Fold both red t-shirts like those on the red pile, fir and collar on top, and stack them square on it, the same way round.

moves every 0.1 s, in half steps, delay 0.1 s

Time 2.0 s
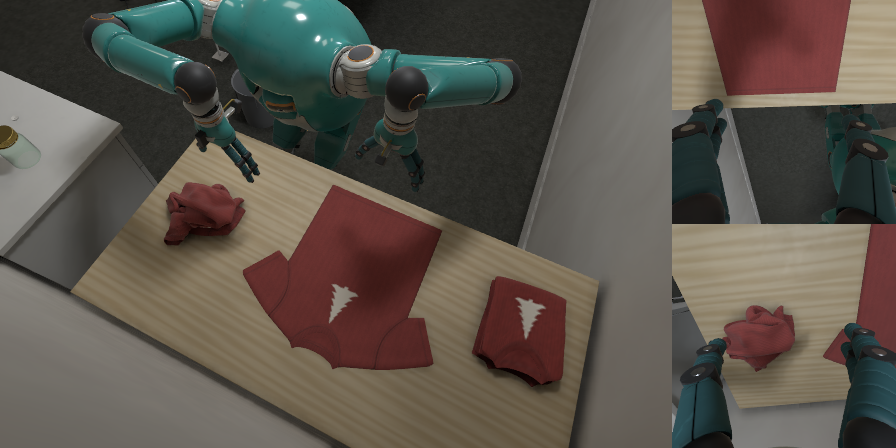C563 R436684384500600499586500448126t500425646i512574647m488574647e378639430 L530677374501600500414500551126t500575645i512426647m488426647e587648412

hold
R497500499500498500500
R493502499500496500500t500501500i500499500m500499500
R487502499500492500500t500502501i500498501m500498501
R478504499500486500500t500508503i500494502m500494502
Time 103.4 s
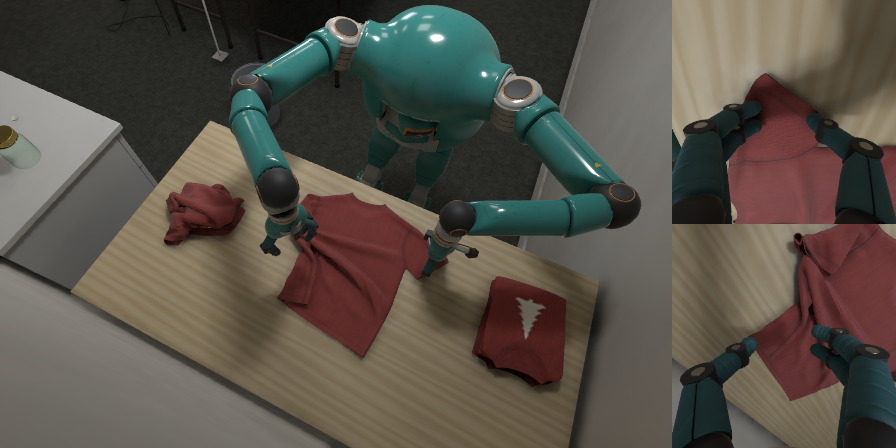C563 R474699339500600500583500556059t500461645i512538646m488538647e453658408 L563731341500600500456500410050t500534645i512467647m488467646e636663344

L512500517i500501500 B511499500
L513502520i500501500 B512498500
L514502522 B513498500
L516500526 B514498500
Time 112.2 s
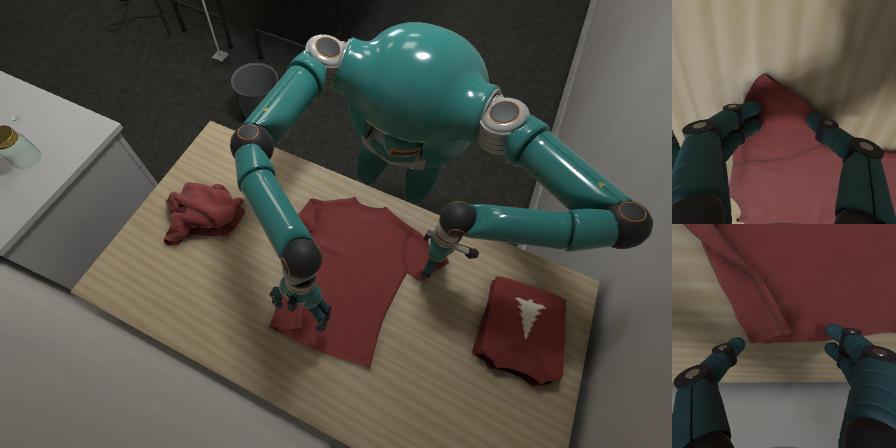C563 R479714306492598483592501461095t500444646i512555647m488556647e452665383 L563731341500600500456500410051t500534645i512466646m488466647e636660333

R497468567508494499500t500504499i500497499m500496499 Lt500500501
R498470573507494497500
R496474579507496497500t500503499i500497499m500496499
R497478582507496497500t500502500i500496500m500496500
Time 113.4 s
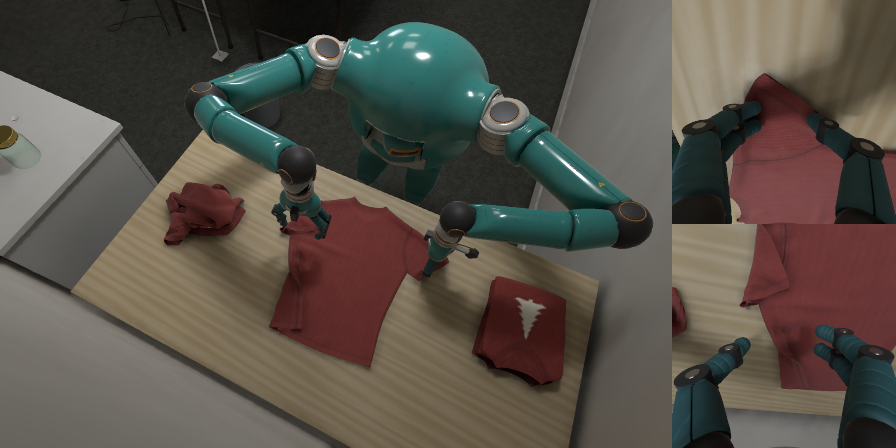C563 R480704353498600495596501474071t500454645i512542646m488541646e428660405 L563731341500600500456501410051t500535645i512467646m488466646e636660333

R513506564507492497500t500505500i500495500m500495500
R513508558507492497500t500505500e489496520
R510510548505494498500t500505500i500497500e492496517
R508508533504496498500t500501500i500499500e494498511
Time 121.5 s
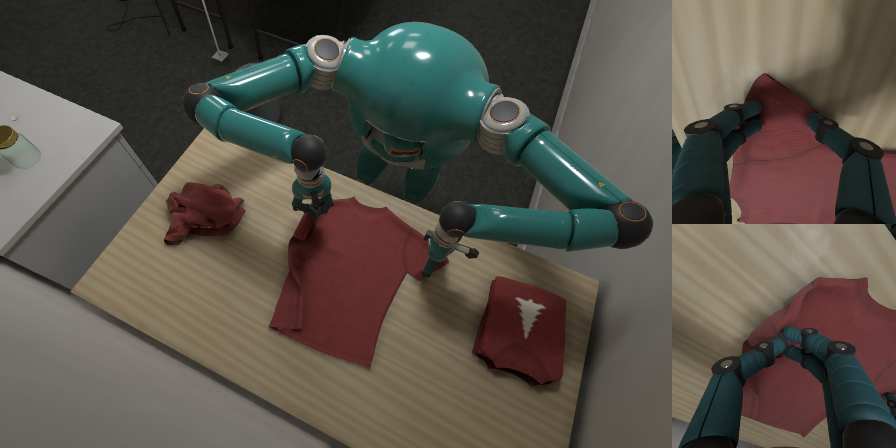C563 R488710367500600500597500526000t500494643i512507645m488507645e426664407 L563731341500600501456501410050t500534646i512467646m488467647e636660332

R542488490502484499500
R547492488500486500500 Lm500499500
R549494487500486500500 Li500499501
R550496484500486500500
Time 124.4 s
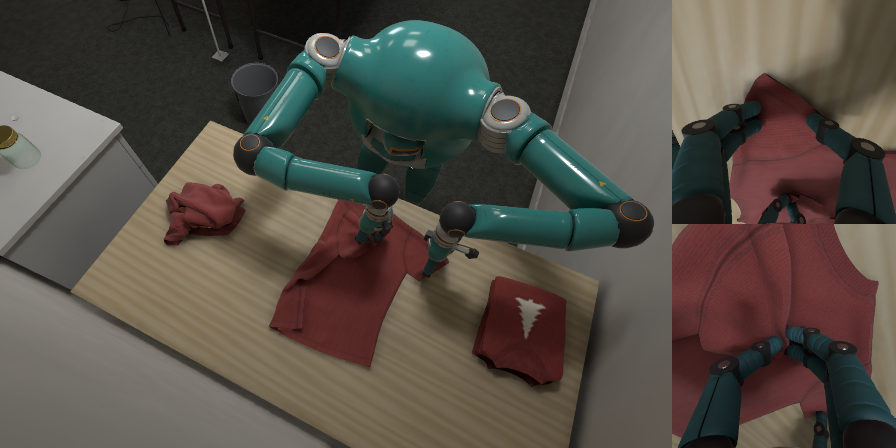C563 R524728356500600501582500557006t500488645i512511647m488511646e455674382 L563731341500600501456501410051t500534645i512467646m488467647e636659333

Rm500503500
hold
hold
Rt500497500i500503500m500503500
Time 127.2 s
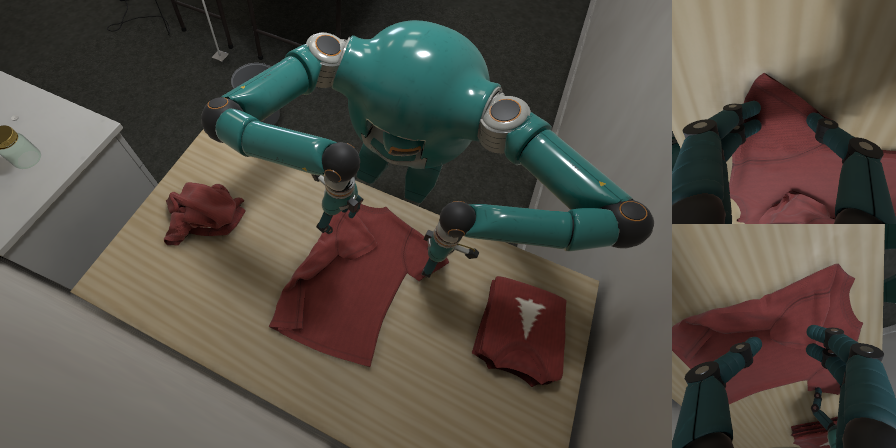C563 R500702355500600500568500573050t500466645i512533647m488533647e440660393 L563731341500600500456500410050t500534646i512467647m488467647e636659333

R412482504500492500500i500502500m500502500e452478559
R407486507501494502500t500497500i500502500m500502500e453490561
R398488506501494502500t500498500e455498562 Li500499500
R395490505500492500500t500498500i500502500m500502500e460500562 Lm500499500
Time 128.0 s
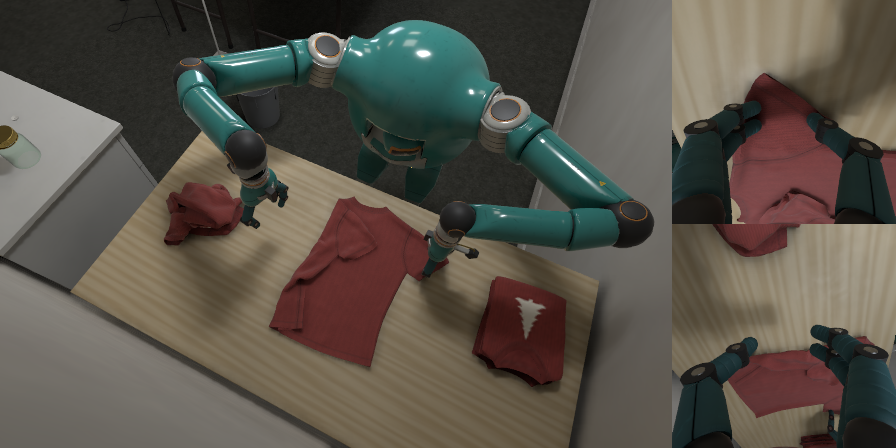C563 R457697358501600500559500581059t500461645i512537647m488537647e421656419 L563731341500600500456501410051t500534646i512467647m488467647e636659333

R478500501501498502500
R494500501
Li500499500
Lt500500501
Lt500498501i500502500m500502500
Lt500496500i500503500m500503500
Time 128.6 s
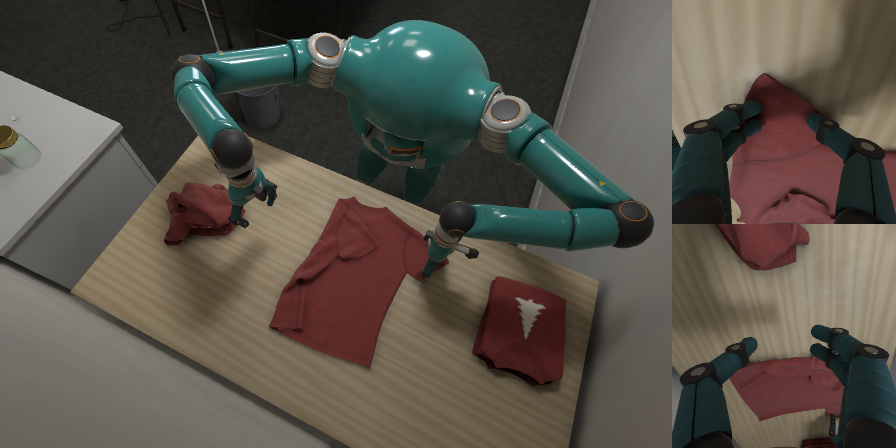C563 R453697358500600500558500581059t500461645i512538647m488538647e419657421 L563731341500600501456501410050t500534645i512467647m488467647e636659332

Lt500492498i500507499m500507499
L500504500t500489497i500510498m500510498
Lt500490498
Li500506499m500506499
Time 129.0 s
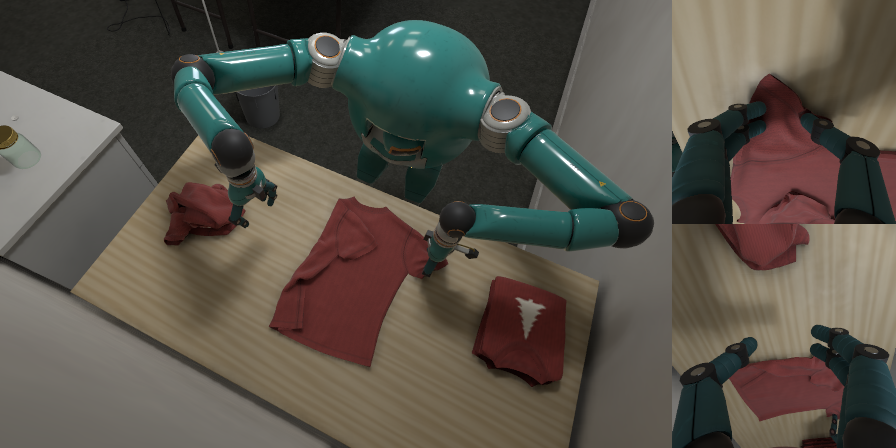C563 R453697358500600500558500581059t500461645i512538647m488538647e419657421 L563731341500600501456501410034t500525643i512474645m488474645e636659332

Lt500497500i500504500m500504500
Lt500500501i500502501m500502501
Lt500500501
hold
Lt500499500i500502500m500502500
Lt500497500i500503500m500503500
Lt500496500i500503500m500504500
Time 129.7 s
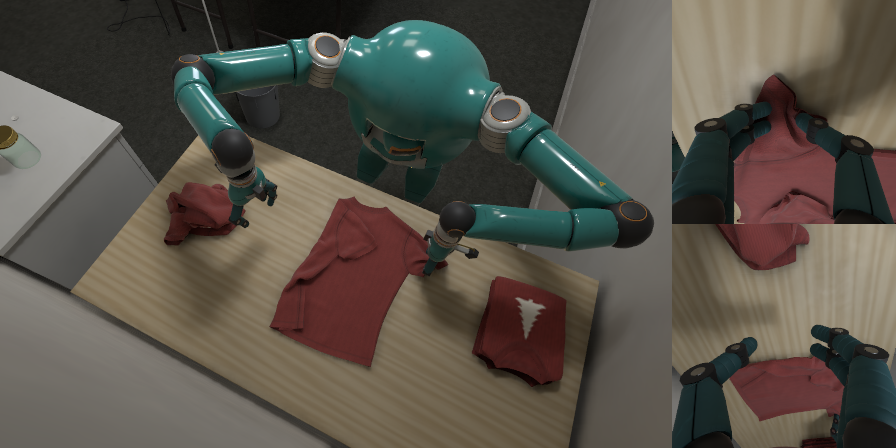C563 R453697358500600500558500581059t500461645i512538647m488538647e419657421 L563731341500600500456501410026t500522644i512479645m488478645e636659332

Lt500493498i500505499m500506499
Lt500493498i500506499m500506499
Lt500494498i500506499m500506499
Lt500496499i500505499m500505499
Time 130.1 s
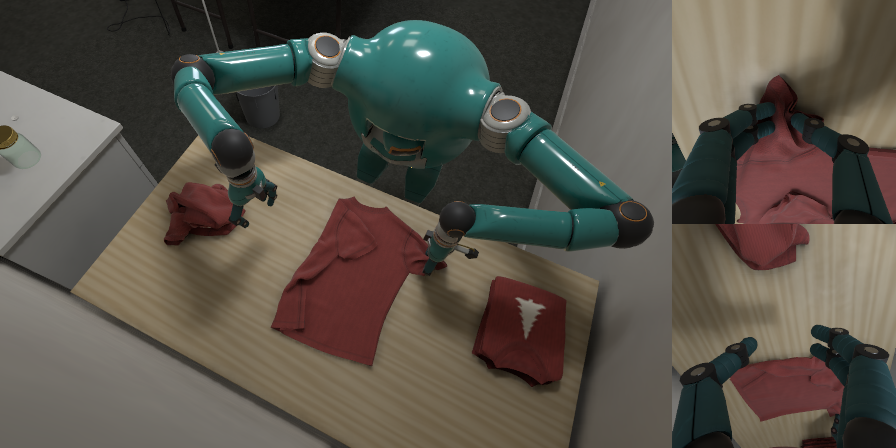C563 R453697358500600500558500581059t500461645i512538647m488538647e419657421 L563731341500600500456500410014t500515643i512484645m488484645e636659332

Lt500496500i500504500
Li500503500m500503500
Lt500497500i500503500m500503500
Lt500497500i500503500m500504500
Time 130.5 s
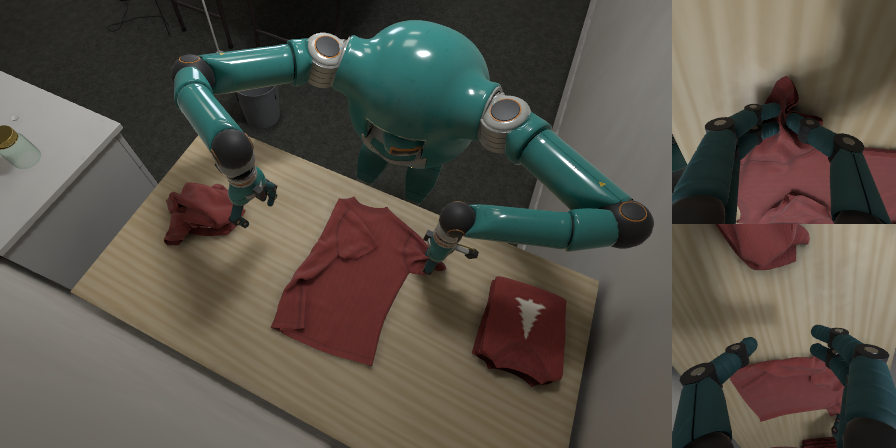C563 R453697358500600500558500581059t500461645i512538647m488538647e419657421 L563731341500600500456500410005t500511642i512489644m488489644e636659332

Lt500496499i500504499
Lm500504499
Lt500496499i500504499
hold
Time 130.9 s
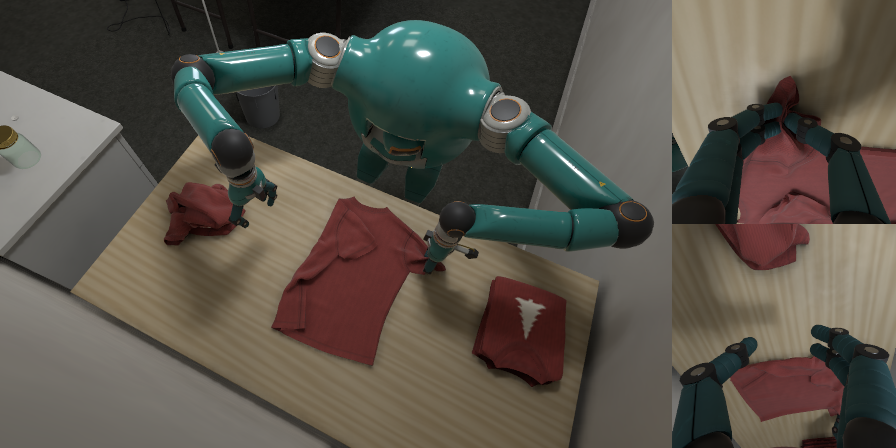C563 R453697358500600500558500581059t500461645i512538647m488538647e419657421 L563731341500600500456500410001t500509643i512491645m488491644e636659332

L500500500m500503499
Lt500495498i500504499
Lm500504499
hold
hold
Li500505498
hold
Li500505499
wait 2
L500496500m500504499
L498488501t500494498
L496478502i500505498
L495468502
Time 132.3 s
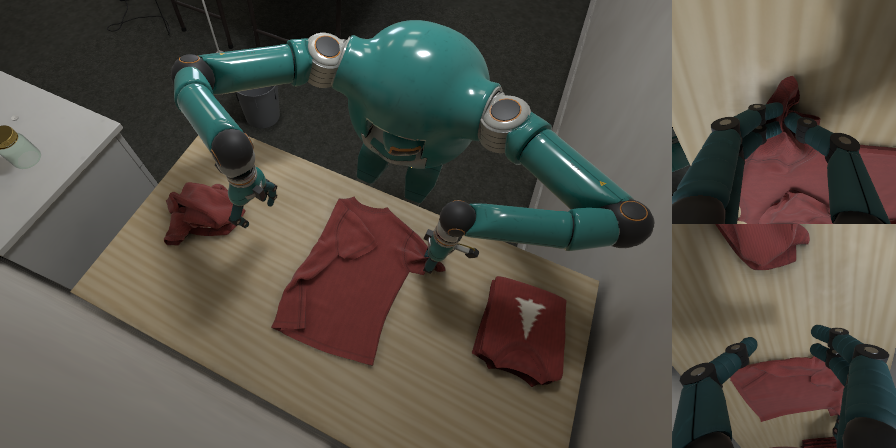C563 R453697358500600500558500581059t500461645i512538647m488538647e419657421 L563729341500600500456500410000t500509643i512491645m488492645e635658333

L493464503m500504499
L492466501i500506498
L495474502
L498484501t500493498m500505498
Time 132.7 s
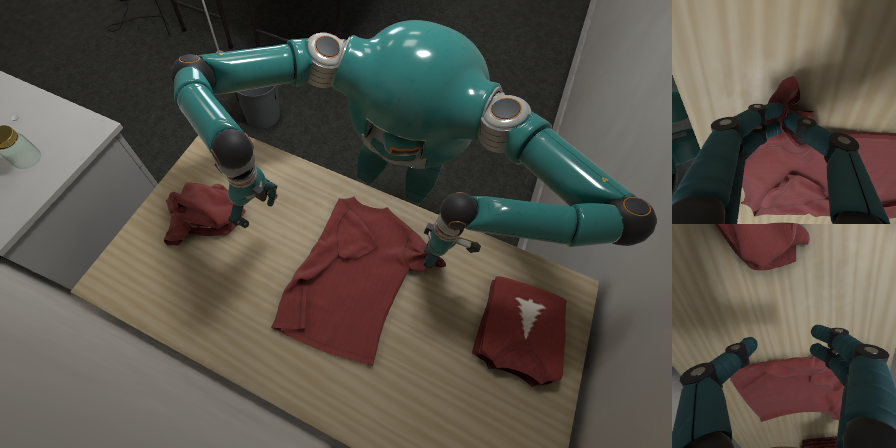C563 R453697358500600500558500581059t500461645i512538647m488538647e419657421 L561723341500600500456500410000t500509643i512491645m488492645e635656333

L500494500
L500498500t500493497
Lt500493497i500507497m500506498
hold
hold
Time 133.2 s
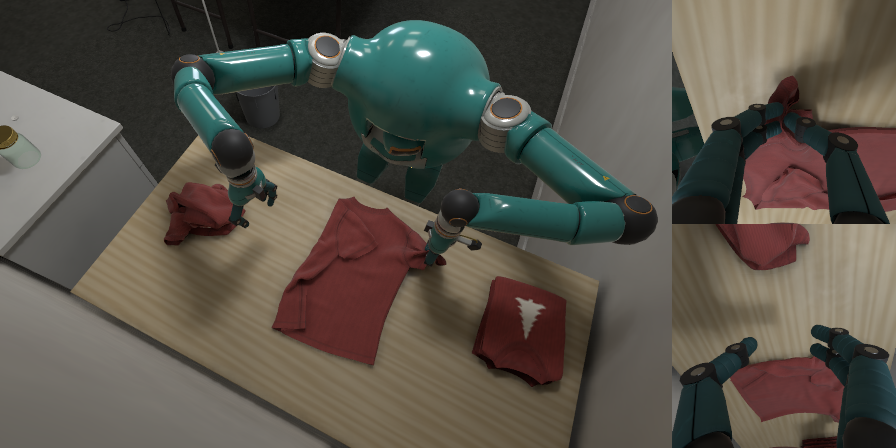C563 R453697358500600500558500581059t500461645i512538647m488538647e419657421 L561720341500600500456500410000t500509644i512491646m488492646e635655333

hold
L496496502
L493490503
L487478506
L481470511
L472464515
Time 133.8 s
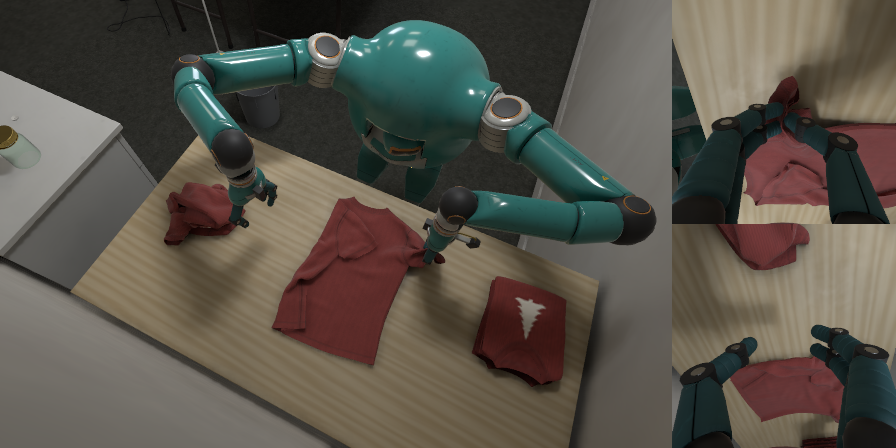C563 R453697358500600500558500581059t500461645i512538647m488538647e419657421 L559718342500600500456500410000t500509644i512491646m488492646e633654332

L465462515
L463468516
L462474519e454480490
L459478521498500496500e446480487
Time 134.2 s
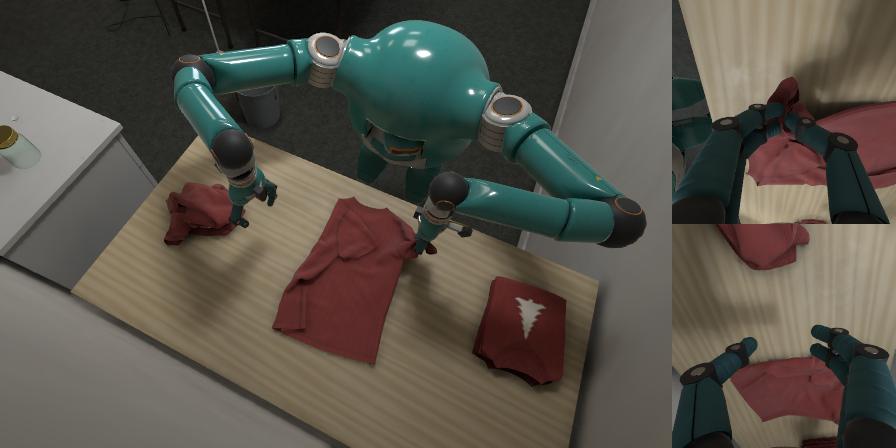C563 R453697358500600500558500581059t500461645i512538647m488538647e419657421 L552710345500600500456500410000t500509644i512491646m488492646e625652329

L456480520496500495500
L453484521498500495500
L450488525498500495500
L449490523498500495500
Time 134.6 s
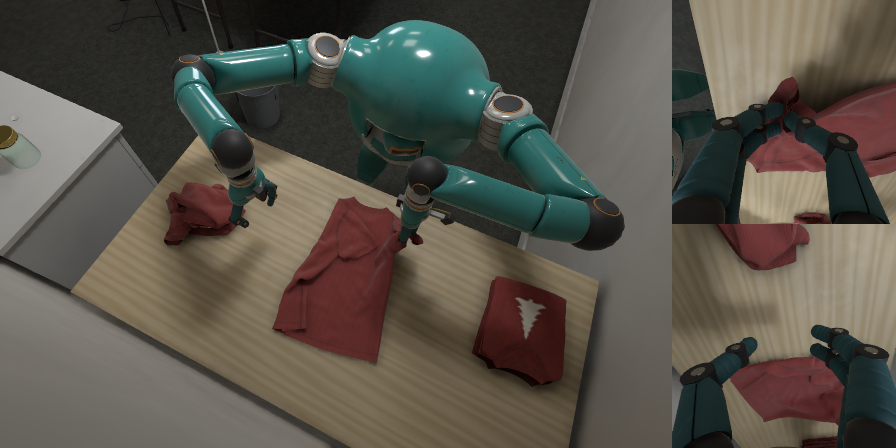C563 R453697358500600500558500581059t500461645i512538647m488538647e419657421 L543706350503600498456500410000t500509644i512491646m488492646e611648326

L451492522498500495500
L451498522498500495500
L451504522496500495500
L451510522496500495500
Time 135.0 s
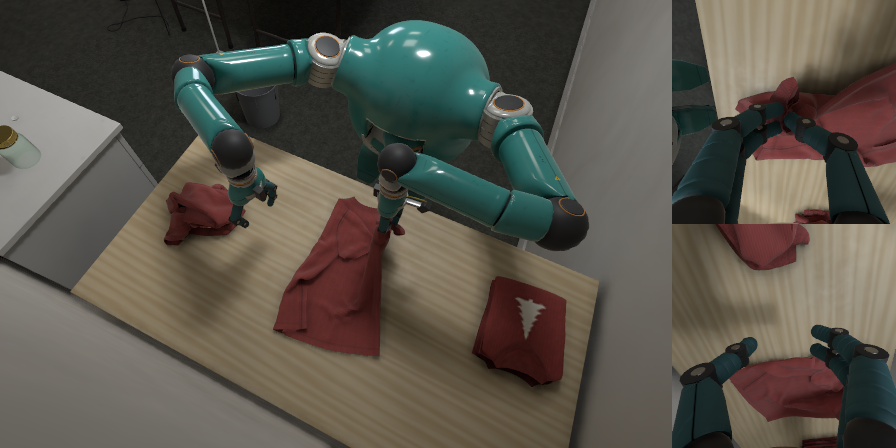C563 R453697358500600500558500581059t500461645i512538647m488538647e419657421 L530705355509600496456500410000t500509644i512491646m488492646e591647326

L451516522498500495500
L453522521498500495500
L456526520498500495500
L461528520498500495500
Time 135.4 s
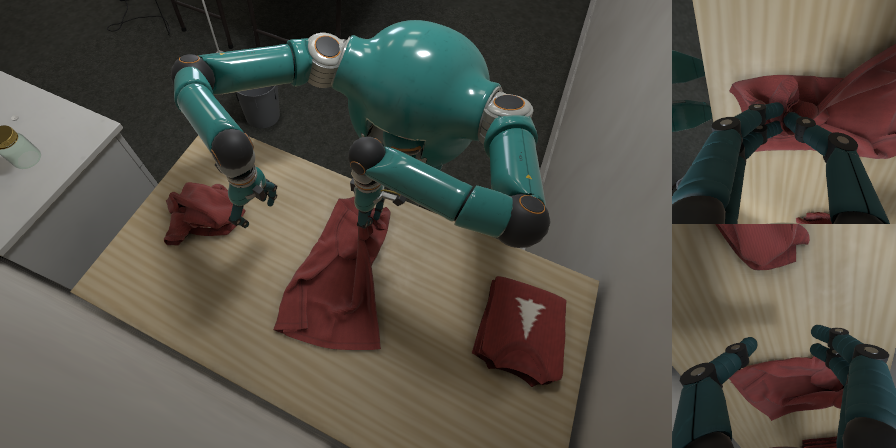C563 R453697358500600500558500581059t500461645i512538647m488538647e419657421 L520708360513599494456500410000t500509644i512491646m488492646e576648328

L462532519498500495500
L465536515497500497500
L469538514497500497500
L474538511e466512513
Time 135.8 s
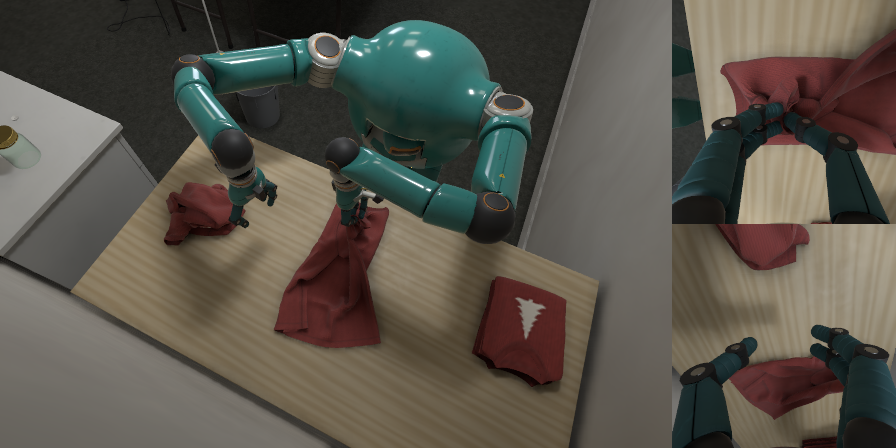C563 R453697358500600500558500581059t500461645i512538647m488538647e419657421 L512715363517598492456500410000t500509644i512491646m488492646e567651331

L480534509499500498500e474514510
L487524506e483514505
L493516503e489506505
L496508502500500500500e495502502
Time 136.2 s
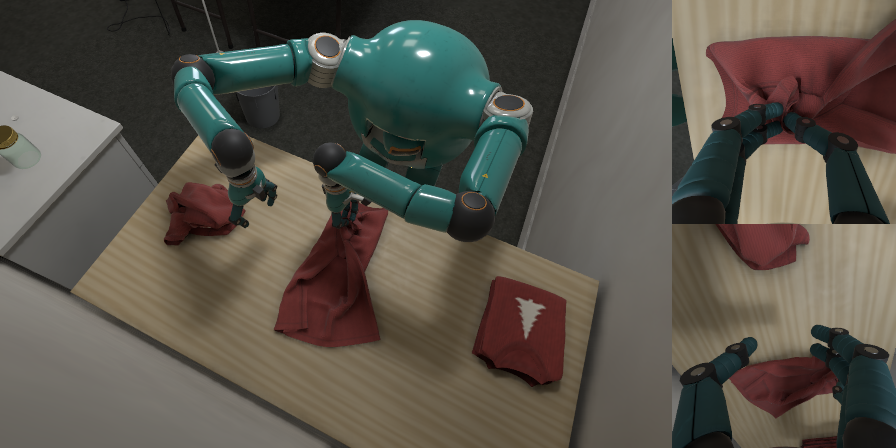C563 R453696358500600500558500581059t500461645i512538647m488538647e419657421 L508722365519598491456500410000t500509644i512491646m488493646e561654333

hold
hold
hold
hold
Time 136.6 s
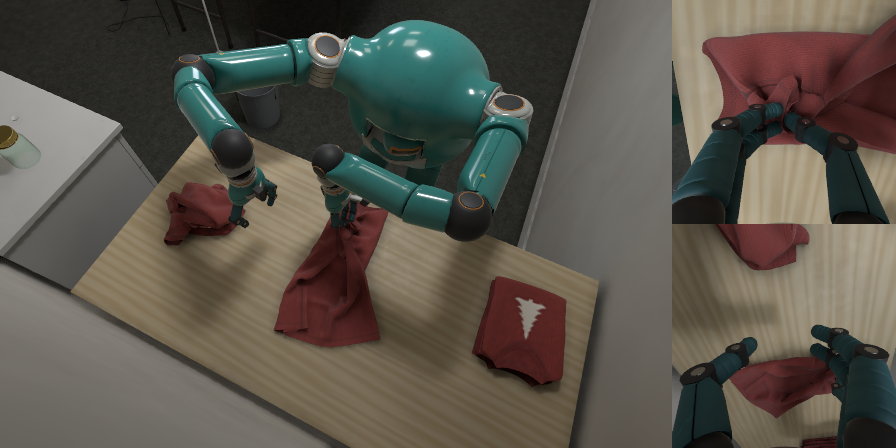C563 R453697358500600500558500581059t500461645i512538647m488538647e419657421 L507723365519598491457500410000t500509644i512491646m488493646e560655333

L504494498
L509488496
L516478493501500502500
L522470490502500504500
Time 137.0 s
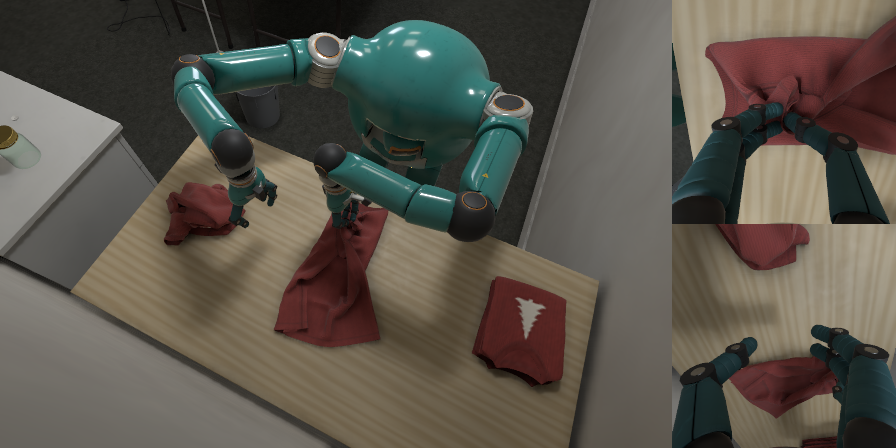C563 R453697358500600500558500581059t500461645i512538647m488538647e419657421 L509721364518598491456500410000t500509644i512491646m488493646e561654333

L529466487502500504500
L533464485502500504500
L537468484503500503500
L538476483503500503500
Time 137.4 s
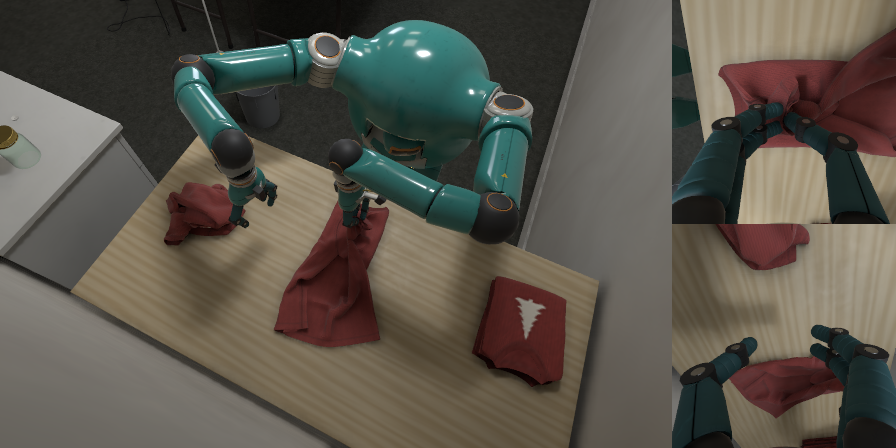C563 R453697358500600500558500581059t500461645i512538647m488538647e419657421 L515714362515599492456500410000t500509644i512491646m488493646e569650330

L538484483502500504500
L538490483502500504500
L544498480502500505500
L549504476503500507500
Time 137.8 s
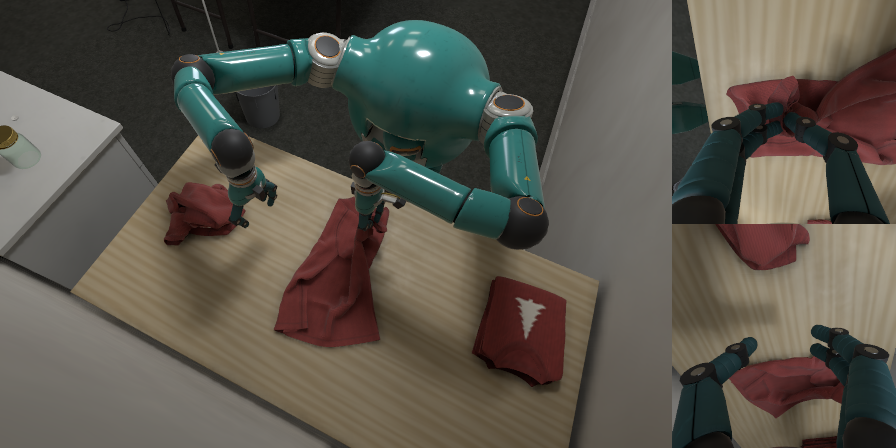C563 R453697358500600500558500581059t500461645i512538647m488538647e419657421 L525711357511599494456500410000t500509644i512491646m488493646e584649326

L554508474505500506500
L556512473505500506500
L554512474503500507500
L550512475503500507500
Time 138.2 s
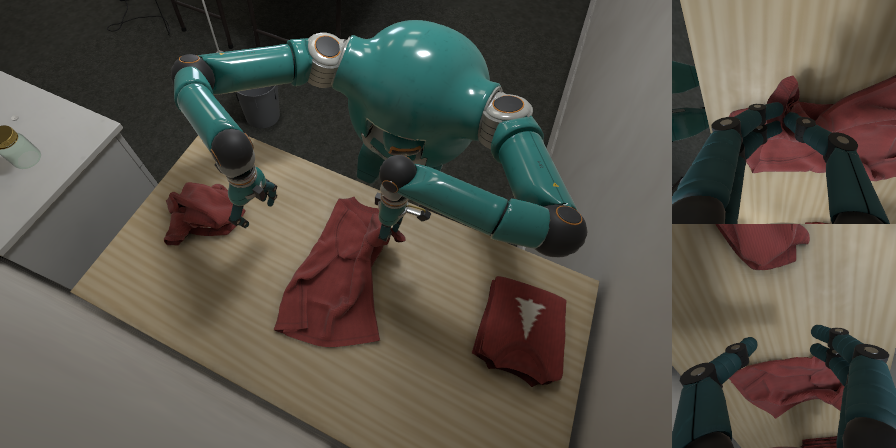C563 R453697358500600500558500581059t500461645i512538647m488538647e419657421 L536713353506600497456500410000t500509644i512491646m488493646e598651325

L541510479502500505500e570500506
L528508485502500505500e549502507
L511504495501500502500e519502503
L491502504499500498500
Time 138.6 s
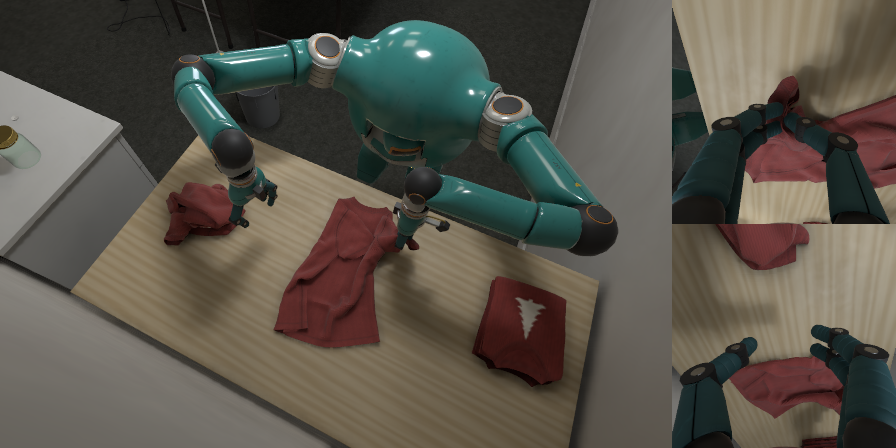C563 R453696358500600500558500581059t500461645i512538647m488538647e419657421 L544714349501600499456500410000t500509644i512491646m488493646e613652326

L470500516497500493500
L453496523496500491500
L449498527495500489500
L449500527495500489500
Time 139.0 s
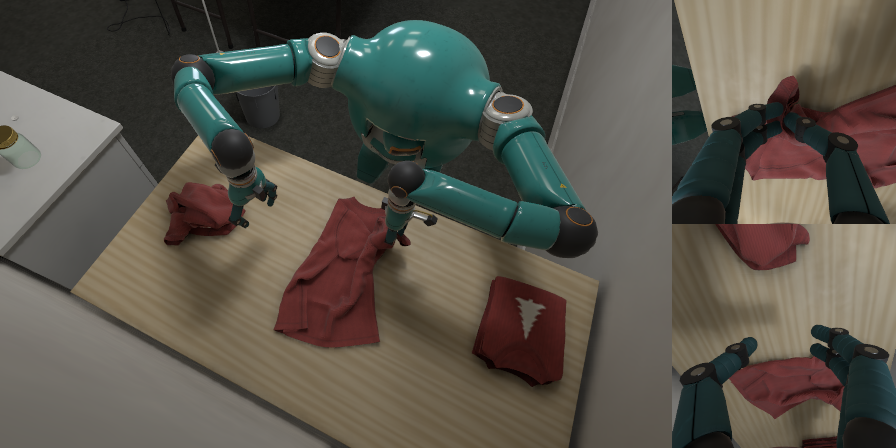C563 R453697358500600500558500581059t500461645i512538647m488538647e419657421 L536714352507600497456500410000t500509644i512491646m488493646e603652325

L453506523496500491500
L461514520494500492500
L464524518494500492500
L463532516495500489500
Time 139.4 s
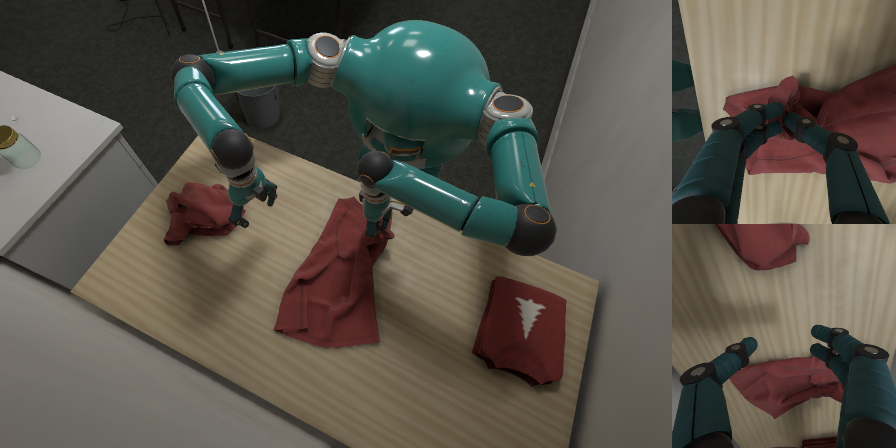C563 R453697358500600500558500581059t500461645i512538647m488538647e419657421 L527716357514599493456500410000t500509644i512491646m488493646e585652325

L469534514496500491500
L474532511497500493500
L484524507498500495500
L492516506
